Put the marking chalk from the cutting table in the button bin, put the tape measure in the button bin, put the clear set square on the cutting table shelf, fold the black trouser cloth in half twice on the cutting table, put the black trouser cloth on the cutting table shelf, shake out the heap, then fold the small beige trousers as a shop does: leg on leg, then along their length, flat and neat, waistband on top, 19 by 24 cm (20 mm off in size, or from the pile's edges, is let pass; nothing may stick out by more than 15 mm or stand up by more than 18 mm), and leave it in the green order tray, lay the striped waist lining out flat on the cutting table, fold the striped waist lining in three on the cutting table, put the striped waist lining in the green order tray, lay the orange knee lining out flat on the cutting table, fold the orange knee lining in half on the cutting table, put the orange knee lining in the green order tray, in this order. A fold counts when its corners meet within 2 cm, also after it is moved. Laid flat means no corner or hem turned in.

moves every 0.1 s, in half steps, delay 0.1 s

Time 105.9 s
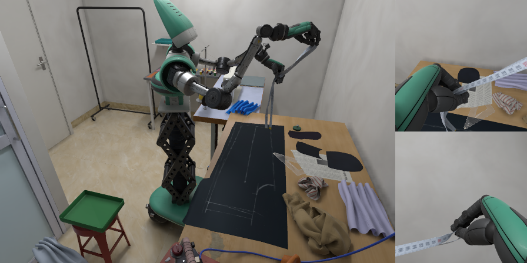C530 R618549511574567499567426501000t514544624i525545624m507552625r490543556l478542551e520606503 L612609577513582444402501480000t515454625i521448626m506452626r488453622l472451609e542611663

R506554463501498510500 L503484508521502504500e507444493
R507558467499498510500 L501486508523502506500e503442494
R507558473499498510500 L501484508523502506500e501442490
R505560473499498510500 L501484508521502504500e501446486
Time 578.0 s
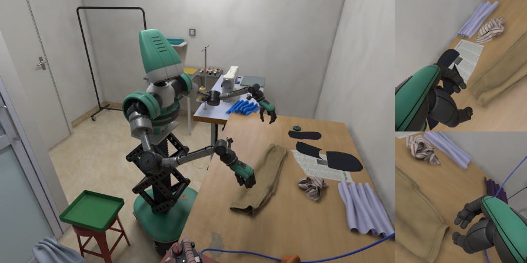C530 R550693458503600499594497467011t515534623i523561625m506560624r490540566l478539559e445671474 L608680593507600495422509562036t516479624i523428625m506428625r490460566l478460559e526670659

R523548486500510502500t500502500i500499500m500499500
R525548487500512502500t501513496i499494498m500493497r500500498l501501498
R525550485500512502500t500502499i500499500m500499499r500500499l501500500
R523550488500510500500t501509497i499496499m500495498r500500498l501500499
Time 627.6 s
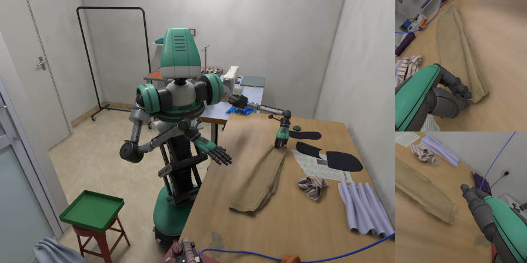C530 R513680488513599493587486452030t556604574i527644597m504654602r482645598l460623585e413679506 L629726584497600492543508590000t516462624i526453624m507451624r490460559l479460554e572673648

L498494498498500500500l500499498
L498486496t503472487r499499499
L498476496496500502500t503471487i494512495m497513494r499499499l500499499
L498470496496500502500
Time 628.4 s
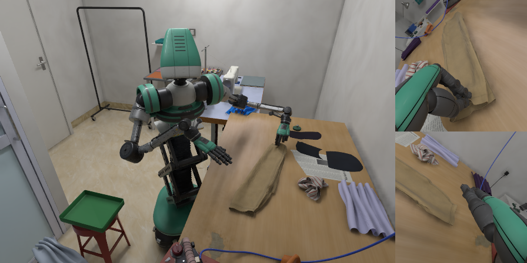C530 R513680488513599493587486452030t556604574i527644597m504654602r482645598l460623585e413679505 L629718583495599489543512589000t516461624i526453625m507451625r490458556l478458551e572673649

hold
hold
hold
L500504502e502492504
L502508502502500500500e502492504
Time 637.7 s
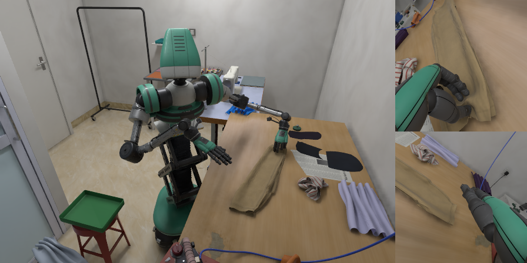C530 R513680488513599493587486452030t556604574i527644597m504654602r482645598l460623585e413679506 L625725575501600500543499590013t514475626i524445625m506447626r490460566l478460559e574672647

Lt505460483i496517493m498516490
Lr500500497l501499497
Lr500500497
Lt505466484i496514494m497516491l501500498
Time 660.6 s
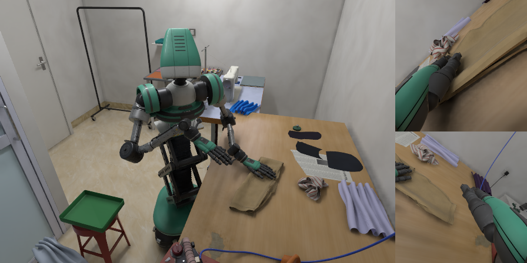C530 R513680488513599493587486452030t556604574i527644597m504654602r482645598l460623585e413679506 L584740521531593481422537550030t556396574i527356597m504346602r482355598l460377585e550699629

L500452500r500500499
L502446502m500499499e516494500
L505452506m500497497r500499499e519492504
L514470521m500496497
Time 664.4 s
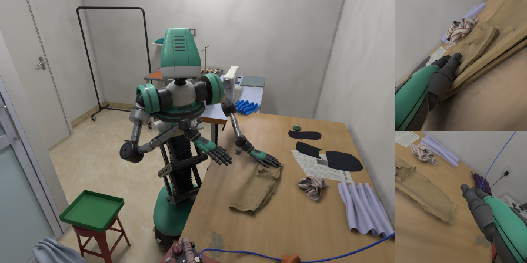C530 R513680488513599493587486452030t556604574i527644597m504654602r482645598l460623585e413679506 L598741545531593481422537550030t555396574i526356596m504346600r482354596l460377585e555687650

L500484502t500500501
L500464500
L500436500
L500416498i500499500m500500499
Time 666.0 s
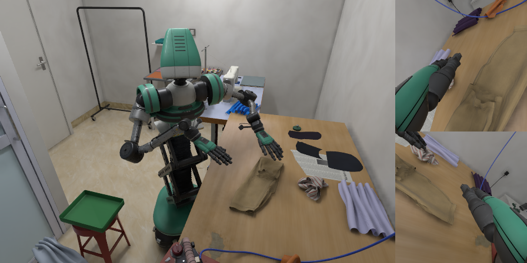C530 R513680488513599493587486452030t556604574i527644597m504654602r482645598l460623585e413679505 L589698524510598485458518589028t555396575i527359600m504347602r482355597l460377585e584662639

L486458467505524506500
L492470477502518504500
L495484486
L498494496500502502500
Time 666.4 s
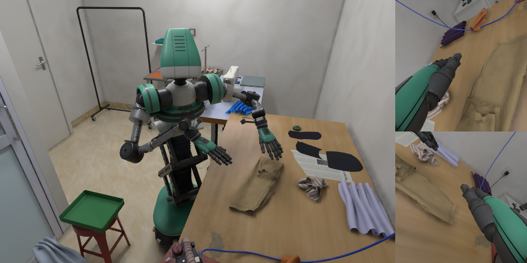C530 R513680488513599493587486452030t556604574i527644597m504654602r482645598l460623585e413679505 L587690518505599487472514595028t555396575i527359600m504347602r482355597l460377585e588660631

hold
hold
Li500496496
Lt511508504i500502502m500502503r500502502
Lt523532520i498514513m501513512r501521516l501507507
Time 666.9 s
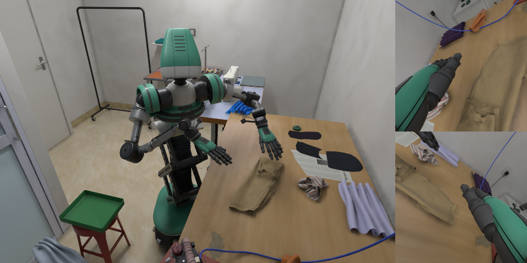C530 R513680488513599493587486452030t556604574i527644597m504654602r482645598l460623585e413679506 L587690518504599487472513595029t555396575i527358600m504347602r482355597l460377585e588661630

Lt515562538i498524520m502526519r504573519l506542520
Lt481586545i497531520m502539519r507599485l515576501
Lt441588532i498522513m501534512r506578455l517573470
Lt449558514i499514507r504535453l507544459
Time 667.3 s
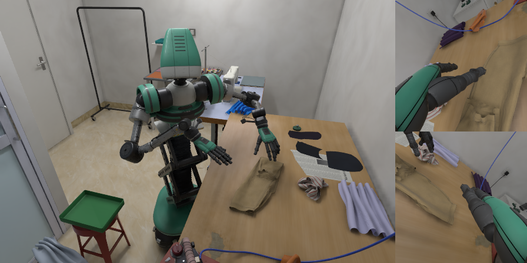C530 R513680488513599493587486452030t556604574i527644597m504654602r482645598l460623585e413679506 L587690518504599487472513595051t577437601i525375614m505365617r484403620l464402601e588661631

Lt465531499l505511471
Lr501501493l504500490
L500500498500502500500t493498500i500503501m500504500r500500496l502499496
R495502492500496500500 L497500488502506500500t496490501i500507501m500509500
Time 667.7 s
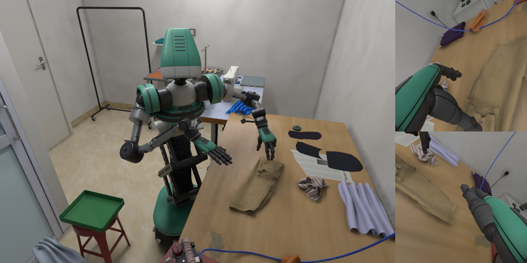C530 R513680488513599493587486452030t556604574i527644597m504654602r482645598l460623585e413679506 L587690518504599487472513595096t519511623i524395625m506393625r490460569l477462562e588661631

R488508485500490500500 L491498475506514499500t498486501i500512500m500512500r500500498
R481514476500486498500 L486496459508522499500m500512500
R479518468500484496500 L480496448512530499500m500512500
R476520464500482496500 L478496442512532499500i500505499m500512500
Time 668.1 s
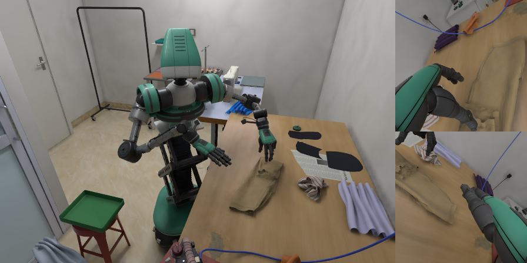C530 R511682485513599494590485458030t556604574i527644597m504654602r482645598l460623585e409679506 L585690513503600491481510598077t515499626i523408626m506405625r490460567l479461560e588665623

R476518464500480498500 L478494442512532499500t500512498i500511500m500512500
R474518467498480498500 L478494444512532499500t500513499i500513500m500512500
R476520466498480496500 L478494444512534499500t500510499i500512500m500512500
R476520466500480496500 L476496444512534499500i500510500m500505500
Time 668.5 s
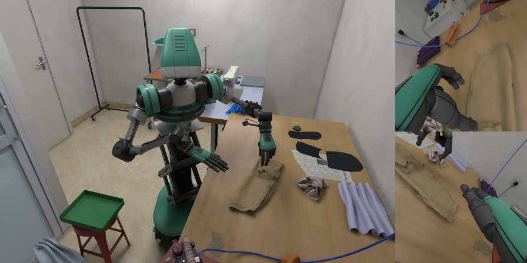C530 R506686478516599495594483471030t556604574i527644597m504654602r482645598l460623585e402678507 L580689501503600500505500600071t515505625i523418625m506420626r490460566l479461560e587669605

R476520466500482498500 L478496444512532499500i500505500m500505500
R476518466500482498500 L478496444512532499500t500499500i500501500m500501500
R476518466500482496500 L478494446512530499500t500488502i500502499m500505498r500500499l500500499
R481514474500484496500 L483496456510526499500t500496500i500502500m500501500l500500499
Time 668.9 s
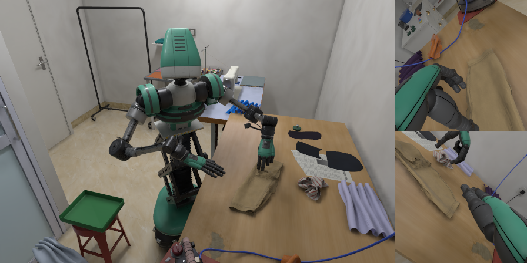C530 R501690471519598497597481485030t556604574i527644597m504654602r482645598l460623585e398677508 L575688490505600508529491595066t515508624i523427625m506427626r490460566l479461560e583667586

R486510481500488498500 L487496469506518499500t500493500l500499500
R493506491 L492498485502510500500t500492499l500500501
Lt500489500
Lt500489500
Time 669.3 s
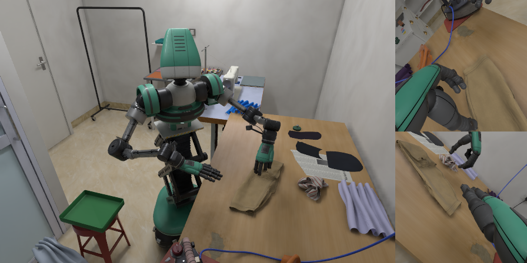C530 R498693466521598499598479494030t556604574i527644597m504654602r482645598l460623585e397676508 L572688483507599513543485589055t515499625i523428625m506428625r490460566l479461559e579664575

Lt500487500
Lt500488500
Lt500492500i500504500m500504499l500500499
Lt501481496i499510498m500510497r500499498l501500497
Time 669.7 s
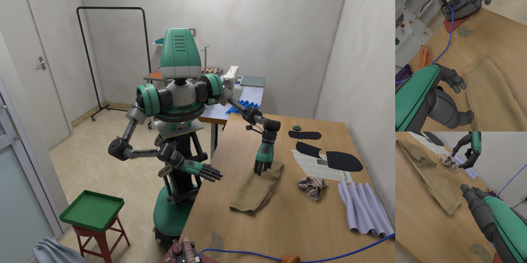C530 R498693466521598499598479494030t556604574i527644597m504654602r482645598l460623585e397676508 L573688483507599513543486589040t515484625i523428625m506428625r490460566l479461560e579664576

L498504498t500497500i500499500m501500500r500500501l501500500
L491512489498500500500r500500501l500500501
L482524478496500502500i501494501
L470538467494500503500
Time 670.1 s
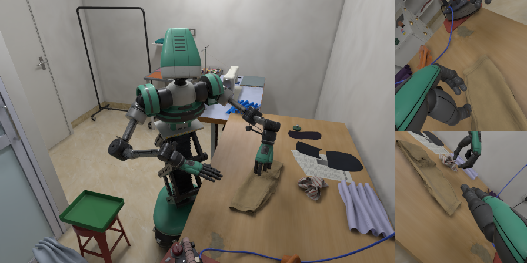C530 R498693466521598499598479494030t556604574i527644597m504654602r482645598l460623585e397676508 L572689482506599512543486589029t515475624i523431625m507431625r490460566l479461559e578664575

L464546460492500503500
L461548458492500503500
L461548458492500503500
L462550460492500503500
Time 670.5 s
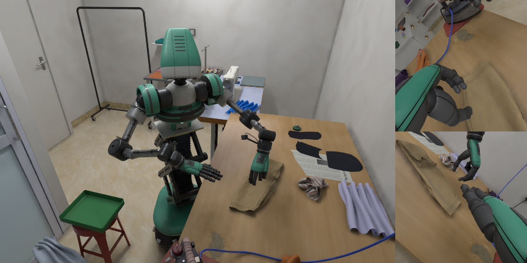C530 R498693466521598499598479494030t556604574i527644597m504654602r482645598l460623585e397676508 L565698474504600508543491590034t515478625i524429625m507429625r490460566l478461560e573668571

L462548460492500503500
L461548458492500503500
L466552461492500503500
L477560474
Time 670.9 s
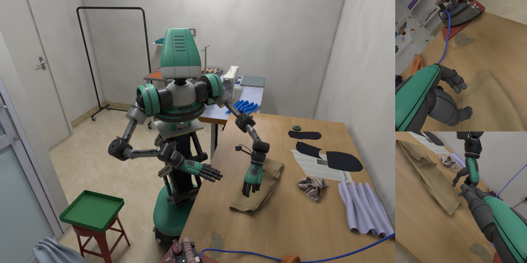C530 R498693466521598499598479494030t556604574i527644597m504654602r482645598l460623585e397676508 L557708464502600503543496590034t515478625i524429625m507429625r490460566l478461560e567671566

L489560487496500500500
L496550496
L498536500
L500518502
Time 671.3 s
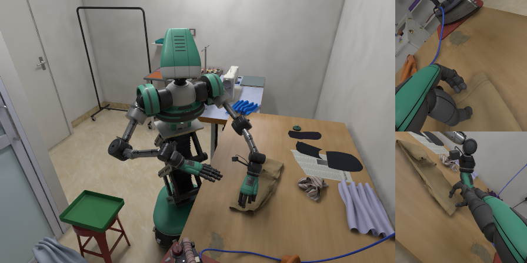C530 R498693466521598499598479494030t556604574i527644597m504654602r482645598l460623585e397676508 L553721460501600501543499590034t515478625i524429625m507429625r490460566l478461560e562674564

hold
hold
hold
L500504500496500502500
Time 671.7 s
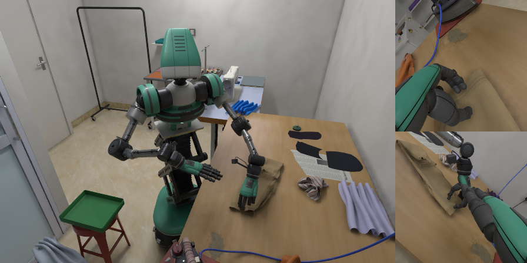C530 R498693466521598499598479494030t556604574i527644597m504654602r482645598l460623585e397676508 L553723461501600500543499590034t515478625i524429625m507429625r490460566l478461560e561675565

L500508502494500503500
L502508502496498502500
hold
L500500500
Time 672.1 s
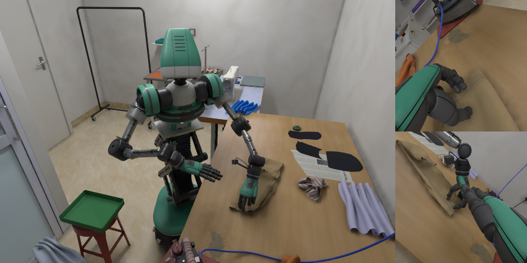C530 R498693466521598499598479494030t556604574i527644597m504654602r482645598l460623585e397676508 L553724461499600498543503590034t515478625i524429625m507429625r490460566l478461560e561676566

hold
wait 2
L500502500
hold
L500502500
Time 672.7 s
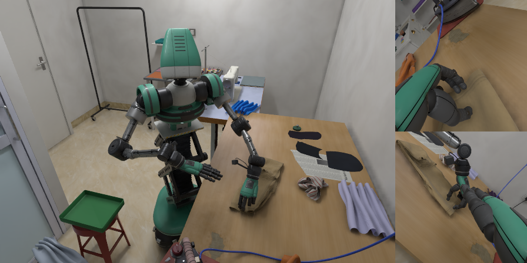C530 R498693466521598499598479494030t556604574i527644597m504654602r482645598l460623585e397676508 L553725461499600498543503590034t515478625i524429625m507429625r490460566l478461560e561676566

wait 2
Lm499499500
hold
L500502500
L500504500
hold
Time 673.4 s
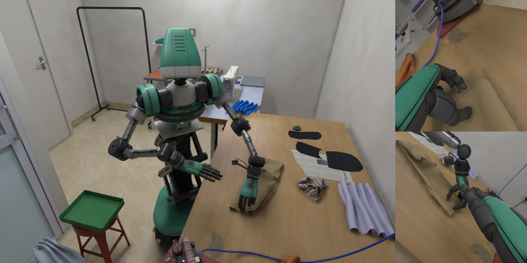C530 R498693466521598499598479494030t556604574i527644597m504654602r482645598l460623585e397676508 L553725460499600498543503590034t515478625i524429625m506429625r490460566l478461560e561676566

hold
L500502502
L500504502i500499500
L500504500
hold
Lt500499500
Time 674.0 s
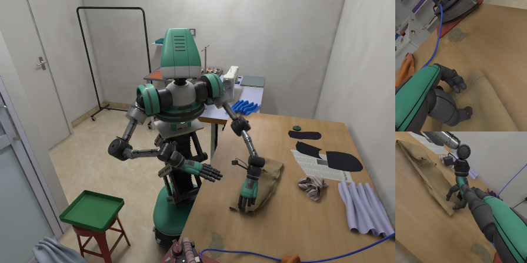C530 R498693466521598499598479494030t556604574i527644597m504654602r482645598l460623585e397676508 L553725460499600497543503590034t515478625i524429625m506429625r490460566l478461560e561676566

Lm501499501
L500504500i500499501
L500506500
L500508500500502500500t500500499
L500510502
Li500499500
hold
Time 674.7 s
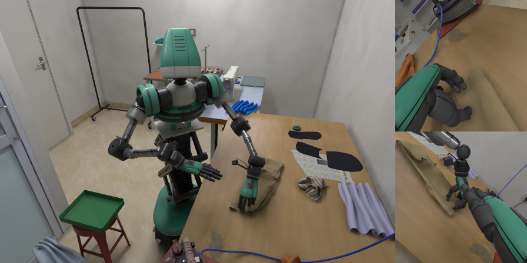C530 R498693466521598499598479494030t556604574i527644597m504654602r482645598l460623585e397676508 L553725461499600497543503590034t515478624i524429626m507429625r490460566l478461560e561676566

Lm500499500
Lt500499501i500503500m500503500
L500508502t500497501i500505500m500505500
L501508506t500496501i500506500
L503508508504500500500t500495500i500506500m500505500
L505510508t500494500i500506500m500505500
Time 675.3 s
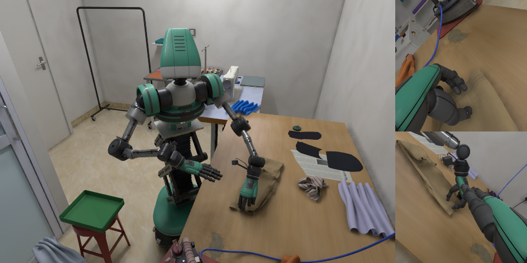C530 R498693466521598499598479494030t556604574i527644597m504654602r482645598l460623585e397676508 L553725461499600497543503590029t515477625i524433626m507433625r490460566l478461560e561677566

L505510508504500498500t500494499i500507499m500505500
L505510510t500494499i500507499m500505500
L503510510t500494500i500507500m500505500
L503510510504500500500m500505500
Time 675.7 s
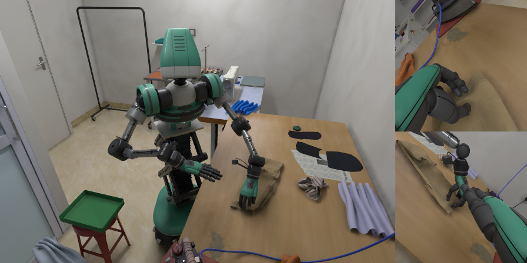C530 R498693466521598499598479494030t556604574i527644597m504654602r482645598l460623585e397676508 L554725462500600498543502590018t515471624i524439625m507438625r490460566l478461560e562677567

L505510510t500495500i499506500m500505500
L505510510t500493499i499502499m499506500
L505512510504500498500t500492499m499506500
L505512508i500501499m500506499
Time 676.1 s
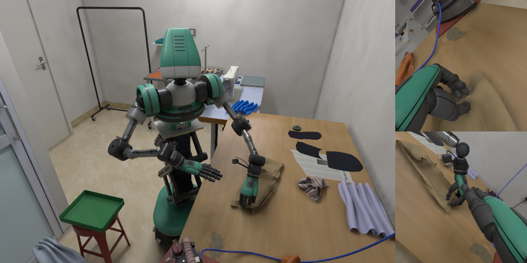C530 R498693466521598499598479494030t556604574i527644597m504654602r482645598l460623585e397676508 L554725463500600499543501590012t515469625i524441626m506441626r490460566l478461560e562677568

Lt500492498i500506499m500504498l501500499
L503510506t501481493i498512496m499509495r500500497l501499498
Lt503471487i497517494m499514493l501500497
Lt503470485i497516493m499515492r500500497
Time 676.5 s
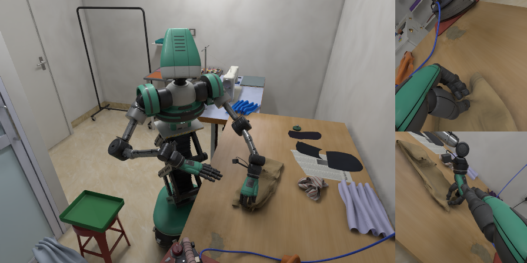C530 R498693466521598499598479494030t556604574i527644597m504654602r482645598l460623585e397676508 L555725464501600499543500590004t516464624i523445625m506444625r490460565l479461559e563677568

Lt503471486r500500497l500500497
Lr500500497
L500510502502500500500t502470486r500500497l501499498
Li495516494r500500497l501499498
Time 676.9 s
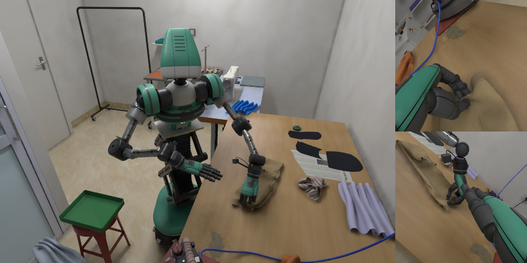C530 R498693466521598499598479494030t556604574i527644597m504654602r482645598l460623585e397676508 L555725464501600499543500590003t518463624i526446625m509445624r490460561l479461556e563677568

Ll500499498
Lm496514493r500499497l500500498
L500510504t501469485m496515493l500500498
Li493515493l500499498
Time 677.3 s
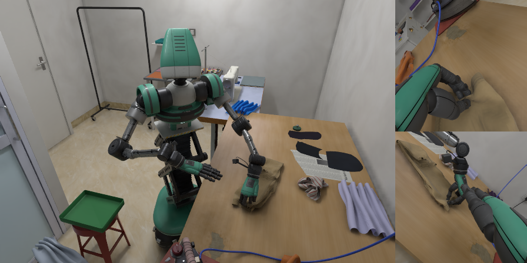C530 R498693466521598499598479494030t556604574i527644597m504654602r482645598l460623585e397676508 L555725464501600499543500590002t518464624i527447625m509446624r491460558l479460553e563677568

Lt501468485r499499499
L500504504
L503498506i496517493r499499499
L505488506r500498499
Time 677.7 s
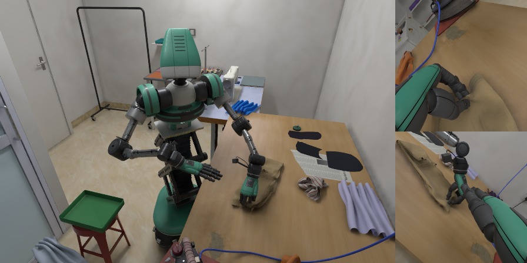C530 R498693466521598499598479494030t556604574i527644597m504654602r482645598l460623585e397676509 L555725464501600500543500590002t516464624i522446626m509447625r490459557l478459551e563677568

L505476506
L503470506
L503468506t504467485m497513493
L503470506
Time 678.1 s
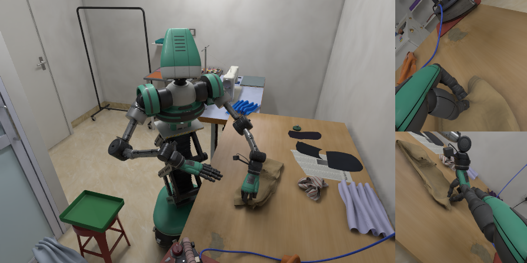C530 R498693466521598499598479494030t556604574i527644597m504654602r482645598l460623585e397676508 L555720465501600500543499590002t515465624i518448626m508448624r490457556l478459551e565676569

L502470504
L502476504
L502482504
L500490502m497513493
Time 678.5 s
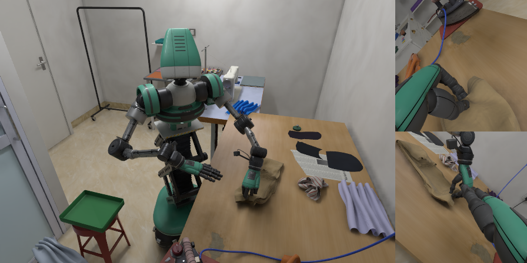C530 R498693466521598499598479494030t556604574i527644597m504654602r482645598l460623585e397676508 L556715466501600500543499590002t514465624i518448625m508448624r490457556l478459551e566675570

hold
Li502516493
hold
L500498502t504466485
L503490506t504466485
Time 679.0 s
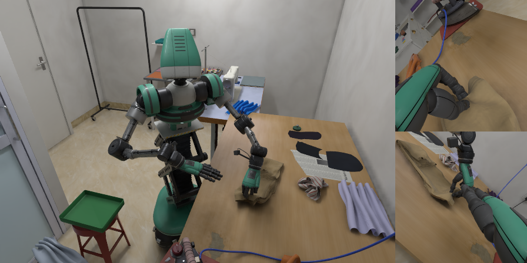C530 R498693466521598499598479494030t556604574i527644597m504654602r482645598l460623585e397676508 L556714466501600500543499590002t515465625i519448626m508448625r490457556l478459551e567675570

L505482510498500502500
L506472515496500502500i501517492m497514492e520496520
L506464521494500503500
L511460525494500503500i501518492m498515492
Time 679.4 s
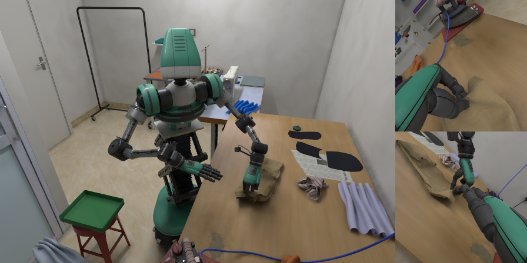C530 R498693466521598499598479494030t556604574i527644597m504654602r482645598l460623585e397676508 L557710469500600498543502590001t514464625i517446626m505448625r490457556l478459551e569675572

L511460525494500503500m502513493
L511464527494500503500
L513466531494500505500
L516468533494500505500i495516493
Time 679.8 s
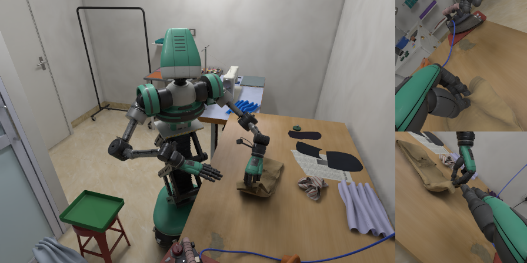C530 R498693466521598499598479494030t556604574i527644597m504654602r482645598l460623585e397676508 L559702474498600494543507590000t518463625i525448626m505450624r490457556l478459551e574675578

L516468533494500503500
L514468533494500503500
L514468533492500505500t501467484
L515468531492500505500
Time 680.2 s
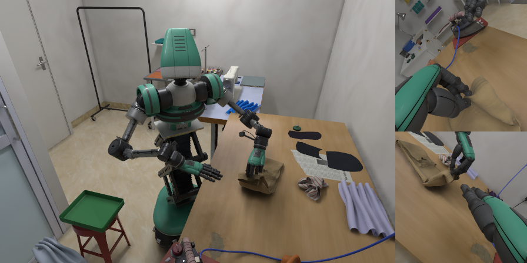C530 R498693466521598499598479494030t556604574i527644597m504654602r482645598l460623585e397676508 L562695481496599489543512590000t519463625i528450625m505452623r490457556l478459551e578675586

L516470533494500505500
L516476537494500503500
L518482538492500503500
L518486540492500505500
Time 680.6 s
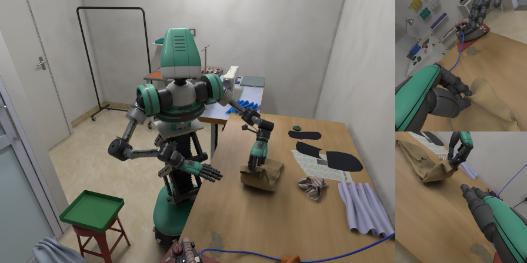C530 R498693466521598499598479494030t556604574i527644597m504654602r482645598l460623585e397676508 L565690487493599484542517589000t519463625i528449625m505452623r490457556l478459551e581674594

L519488542492502505500
L519490544492502505500
L519490542492500505500
L519488542494500503500
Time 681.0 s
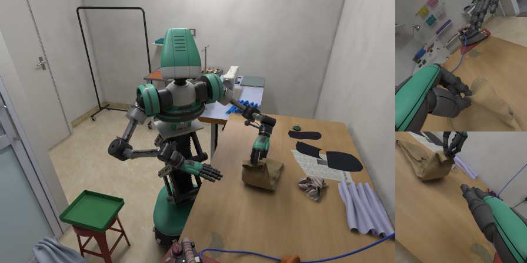C530 R498693466521598499598479494030t556604574i527644597m504654602r482645598l460623585e397676508 L570687497490597477542525587000t519462625i528449626m505452623r490457556l478459551e583674605

L518488540494500503500
L516492535494500503500
L513494525496500502500
L505496514498500502500
